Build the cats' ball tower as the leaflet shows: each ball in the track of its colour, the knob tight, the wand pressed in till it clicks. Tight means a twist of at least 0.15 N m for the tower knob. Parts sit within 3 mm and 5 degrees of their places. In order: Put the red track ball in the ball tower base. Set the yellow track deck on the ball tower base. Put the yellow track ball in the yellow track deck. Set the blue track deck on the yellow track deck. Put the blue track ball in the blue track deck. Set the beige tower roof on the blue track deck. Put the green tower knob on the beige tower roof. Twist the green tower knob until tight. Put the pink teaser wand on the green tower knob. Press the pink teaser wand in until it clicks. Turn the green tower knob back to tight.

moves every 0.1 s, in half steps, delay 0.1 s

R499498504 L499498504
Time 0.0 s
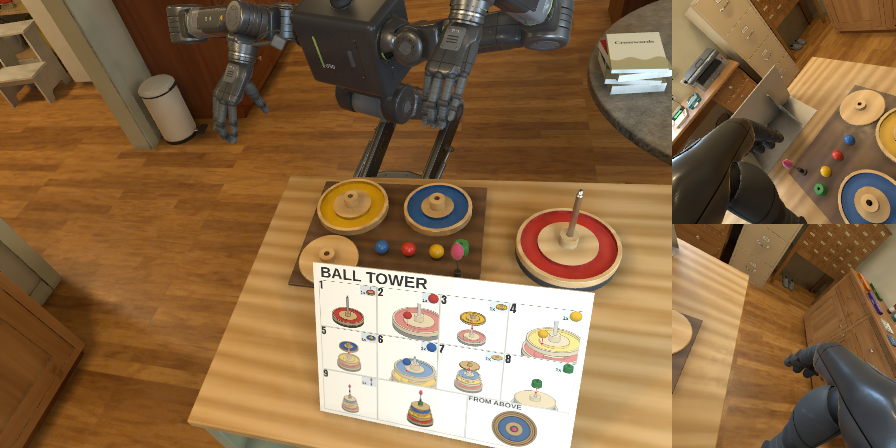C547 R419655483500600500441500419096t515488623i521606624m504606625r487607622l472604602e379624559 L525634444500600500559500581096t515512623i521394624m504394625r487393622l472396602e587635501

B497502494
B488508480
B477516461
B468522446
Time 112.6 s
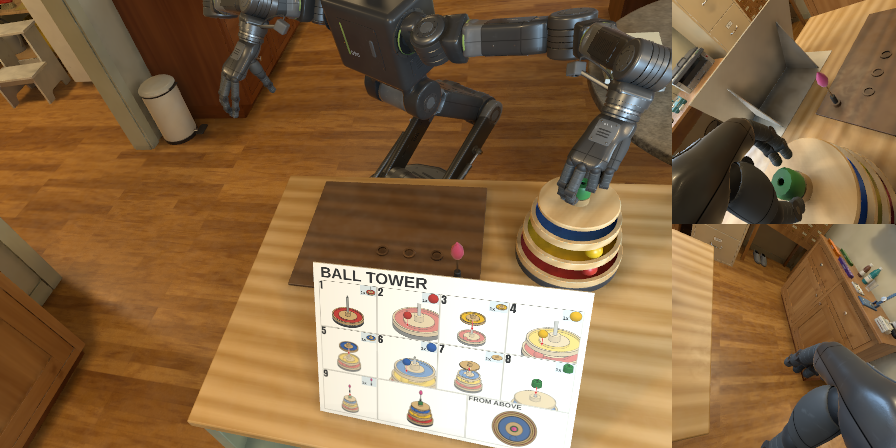C547 R419655507500600500425500434096t515488623i521606624m504606625r487607622l472604602e396624589 L580669412499600499574501568044t515483624i524423625m506424625r490460566l478460559e600643500

L508498503
L518498503502498498500
L520496502
L514496502500496500500t500498500i500503500m500502500
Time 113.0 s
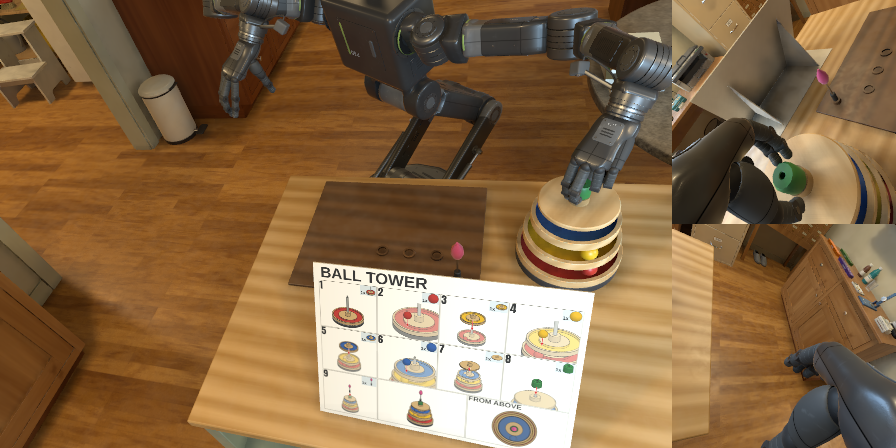C547 R419655507500600500425500434096t515488623i521606624m504606625r487607622l472604602e396624589 L583669412500600500573500568044t515483624i524423625m506424625r490460566l478460559e600643499

L506498503498486500500t500496500i500505500m500504500
L502498502500472500500t500499500i500501500m500501500
L500496502500454500500t501495499i499503499m500502499
L499496504500438500500t501487498i499506499m500505499r500500497l501500498
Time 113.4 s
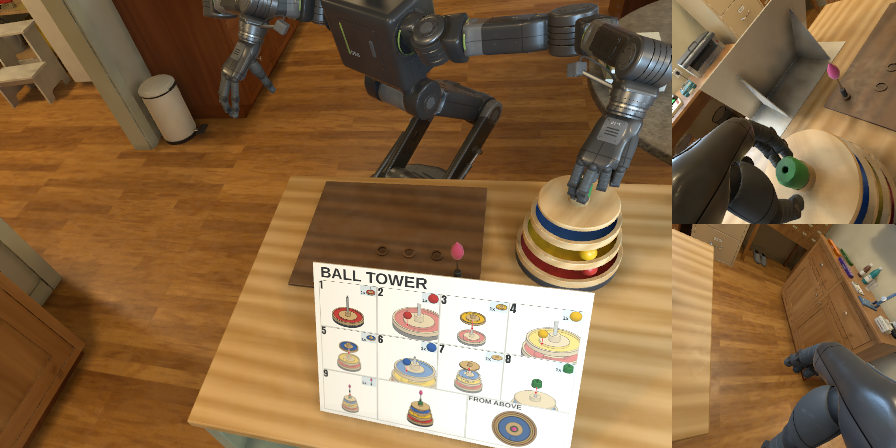C547 R419655507500600500425500434096t515488623i521606624m504606625r487607622l472604602e396624589 L583669412500600500564500577039t515480624i524426625m506426625r490460566l478460559e601642502

L499496504498430500500t502480495i499510498m500509497
L499496504498434500500t501488498i499507499m500505499r500500497l501500497
L500496502500450500500t502485496i499510498m500505499r500500497
L500496502500466500500m500503499r500500497l500500498
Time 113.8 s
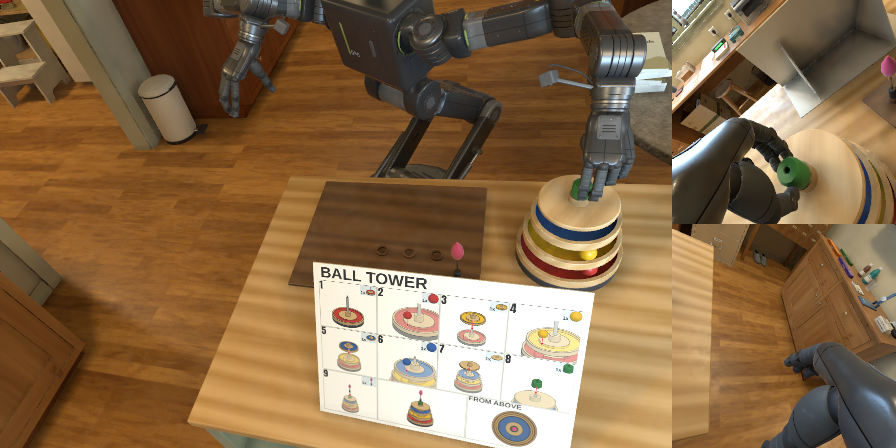C547 R419655507500600500425500434096t515488623i521606624m504606625r487607622l472604602e396624589 L584669412500600500524500597025t514470623i524428625m506433623r490460563l479460556e604635510

Lt504482494i498516497m500508498r500500497l500500498
Lt505481494r500500497l500500498
L496498501500500500500t505484495m500504500l500499498
L496498501t504486496i499513497m500501500r500499498l500499498
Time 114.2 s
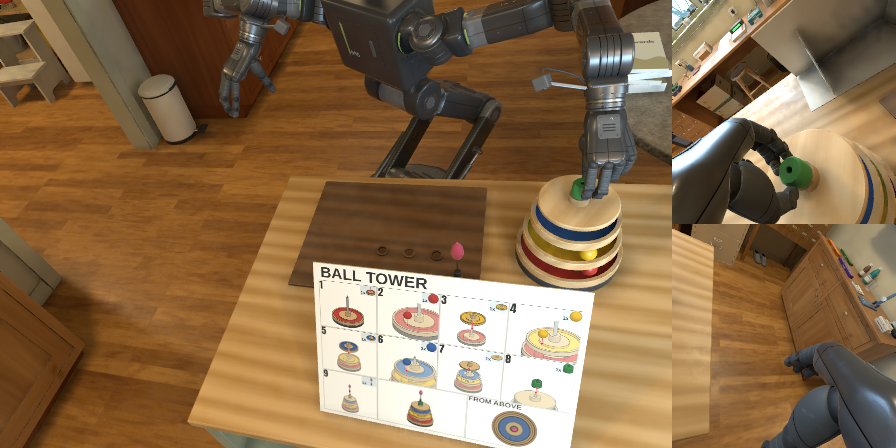C547 R419655507500600500425500434096t515488623i521606624m504606625r487607622l472604602e396624589 L584669412500600500513500599021t514470623i523430625m506439623r490460558l479460553e604632512

Lt505483495i499514497m500501500l500499498
L496498501500504500500t505478493i498516496m500504499
L496498501500512500500r499499499l500499499
L494498501500518500500t505476492i498519495m500506499
L494498501500522500500r500499499
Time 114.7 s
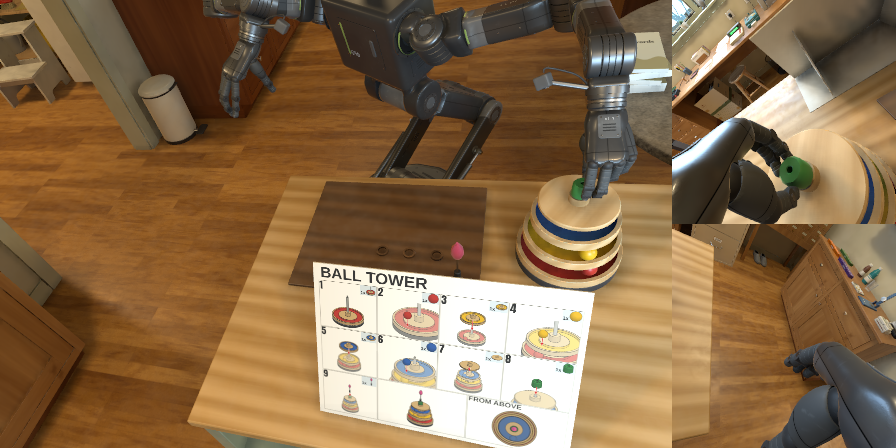C547 R419655507500600500425500434096t515488623i521606624m504606625r487607622l472604602e396624589 L584669412500600499519501598020t515470623i523430626m506440623r490459557l478458551e604633511

L493498503500522500500
L493500503502522500500
L491500503502522500500i498520494m500502499r499498499
L489500504502524502500t505476491i498523493m500503499
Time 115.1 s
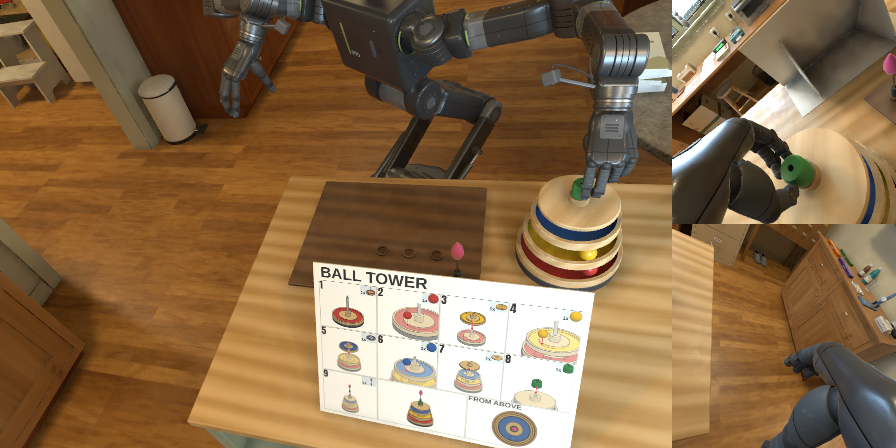C547 R419655507500600500425500434096t515488623i521606624m504606625r487607622l472604602e396624589 L585669412500600500532500595015t513466623i524429626m506443622r490458556l478458551e604636510

L489498504500522500500
L489498506502516500500t507479492i497524493
L489498506502512500500
L488498508502510500500
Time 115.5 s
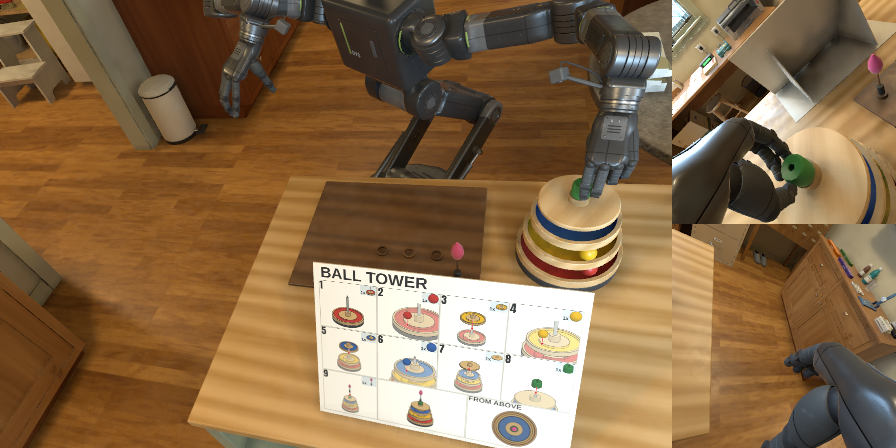C547 R419655507500600500425500434096t515488623i521606624m504606625r487607622l472604602e396624590 L585669411500600499541501591013t513465623i522430626m506445622r489457556l478458551e604638508

L488498508502510500500
L489498506502510500500
L489500506502510500500
L489500506502510500500
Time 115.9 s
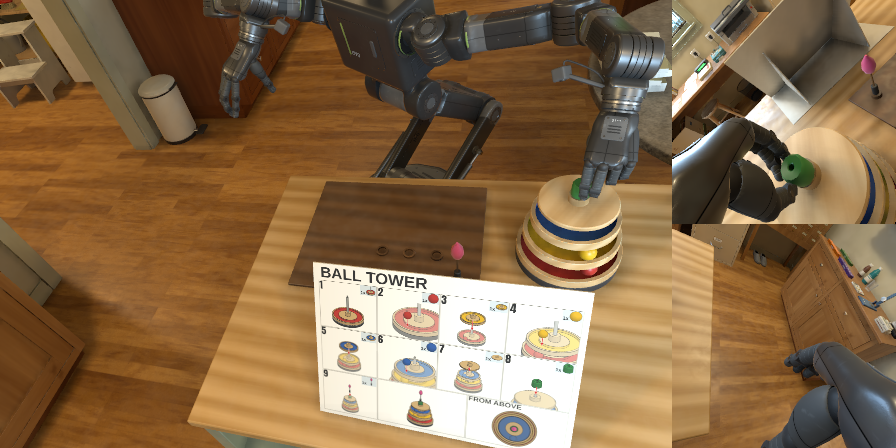C547 R419655507500600500425500434096t515488623i521606624m504606625r487607622l472604602e396624590 L585669411500600499544500590013t514465623i522430626m506445622r489457556l478458551e604638508

L488498508502510500500t507478492m500499501
L488498508502512500500t507478491i500523493
L488500508502512500500
L497496504500498500500i499522494
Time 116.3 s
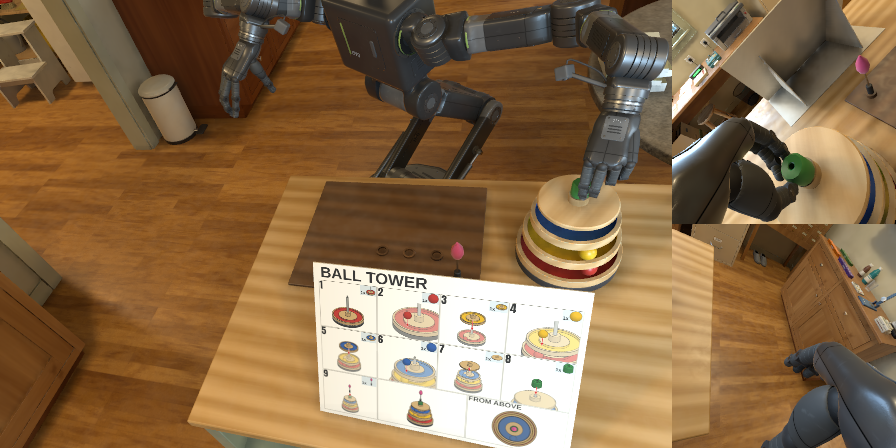C547 R419655507500600500425500434096t515488623i521606624m504606625r487607622l472604602e396624590 L585669411500600499549500587014t516465623i523429626m506444623r489457556l478458551e603639507

Lt505480492m500504497
L495496505i498524493
hold
hold
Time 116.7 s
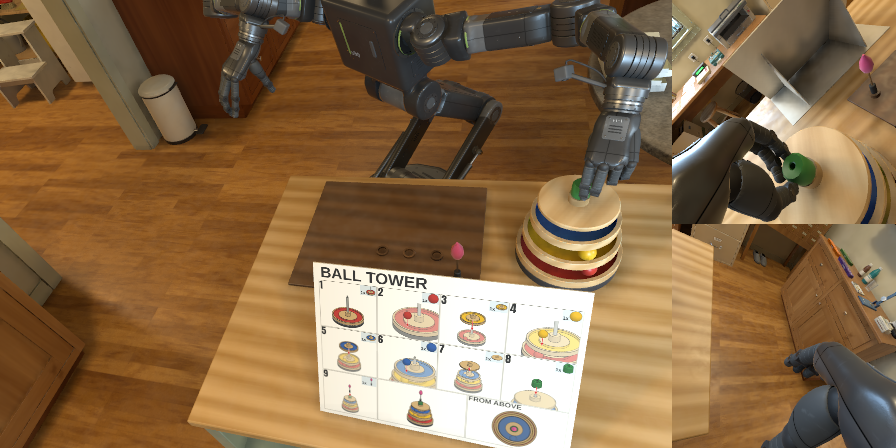C547 R419655507500600500425500434096t515488623i521606624m504606625r487607622l472604602e396624590 L585669411501600499546501589011t515465623i523429626m506448620r489457556l478458551e603639507

hold
hold
Lt504485495i499518495m500500501
L495494505t501495499i500506499m500500501
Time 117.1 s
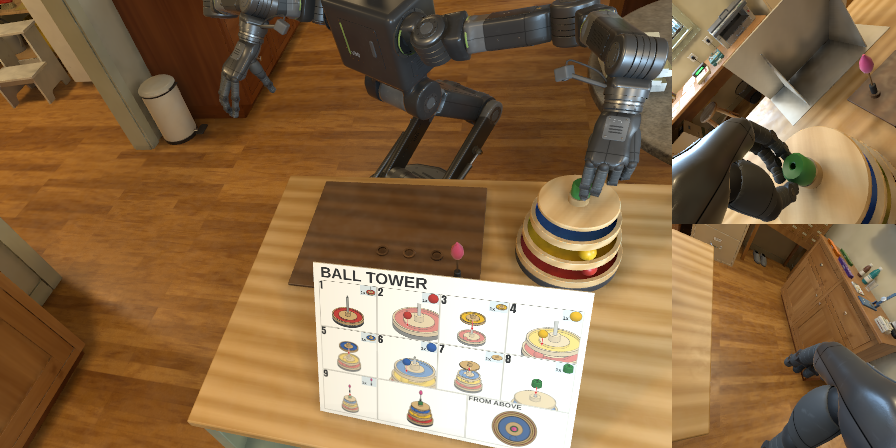C547 R419655507500600500425500434096t515488623i521606624m504606625r487607622l472604602e396624590 L585669411501600499546501589011t515465623i523429626m506448620r489457556l478458551e603639507

L495492505t500501500i500499500m500499500
L495490505i500499500
L495490505t501501500i500499500m500497500
L497488504t501502500i500499500m500497500
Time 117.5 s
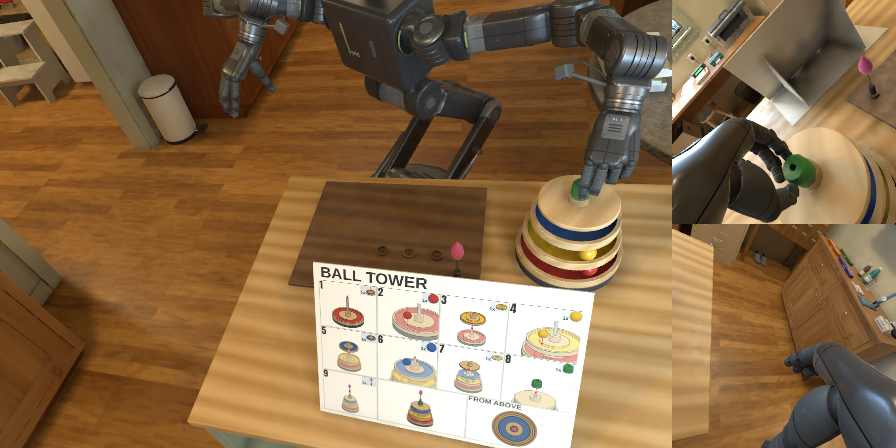C547 R419655507500600500425500434096t515488623i521606624m504606625r487607622l472604602e396624590 L585668411501600499547500588016t515468624i523426627m506447620r489457556l478458551e603639507

L497476504t501506500i500497499m500491501r500501501l500501501
L497462504t500514500i500493498m501482503r500501502l500500503
L497456504t500512501i500495499m501477504r500502506l500501504
L500460502i500499499m500487503r500501504l501503504
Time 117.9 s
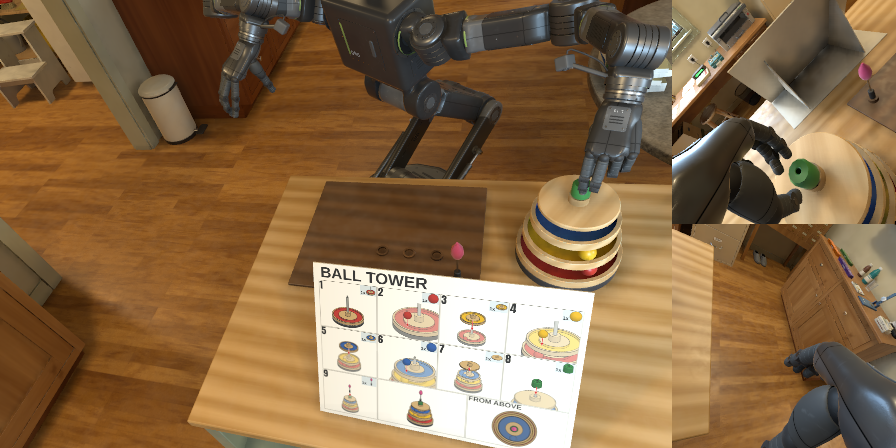C547 R419655507500600500425500434096t515488623i521606624m504606625r487607622l472604602e396624589 L585663412500600499547500588035t515477624i523421625m506433623r490458558l478459553e602638506

L500474502i501504500m500496501r500501507l501502505
Lm500501501
Lr500501503
Li500501500r500500501l501500501
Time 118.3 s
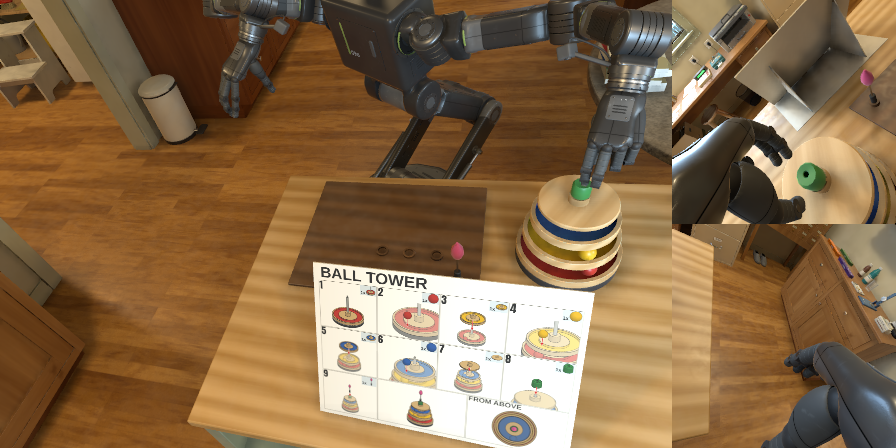C547 R419655507500600500425500434096t515488623i521606624m504606625r487607622l472604602e396624589 L585659412500600499547500588043t515482625i524424625m507424625r490460566l479461559e601637504

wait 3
Lt500503500i499496501m499504498
Lt500512501i497486502m498519487
Lt499523501i494480501m499527471
Lt500523499i495477498m501524457
Lt500517497i494485496m501512469
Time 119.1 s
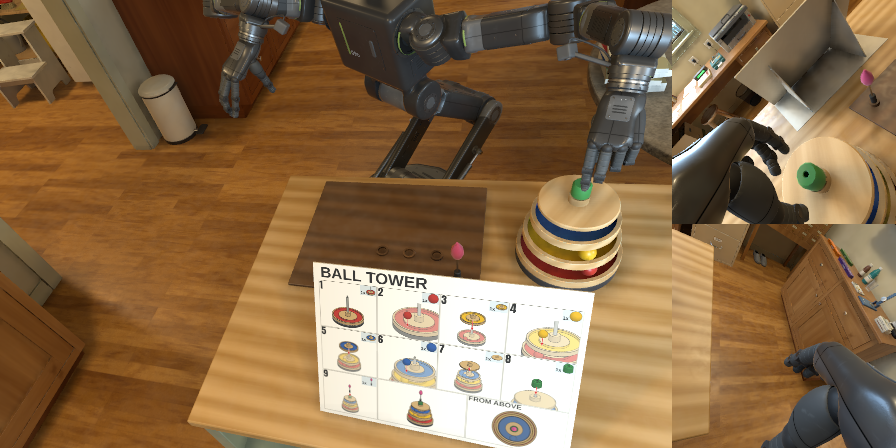C547 R419655507500600500425500434096t515488623i521606624m504606625r487607622l472604602e396624589 L585659412500600499547500588057t515500626i519406627m505450602r490460566l479461559e601637504

Lm501504485
Li498497499m500501494
Lm500500495
hold
